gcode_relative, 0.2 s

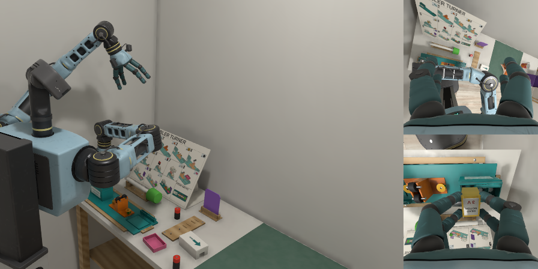R 439 83 921, 2 7 -100, 31 95 7, 26, tips 19 -21 130, 19 21 130, -19 21 130, -19 -21 130. L 455 -67 1367, 35 -36 -87, -7 -93 36, 112, tips 19 66 131, 19 -66 131, -19 -66 131, -19 66 131. Base. Camera -724 -929 1697, 85 39 -35, 44 -90 7

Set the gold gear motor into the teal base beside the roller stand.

T1 G91 G1 X-0.2 Y-2.5 Z-3.1 A0.0 B0.1 C0.5 S10.7
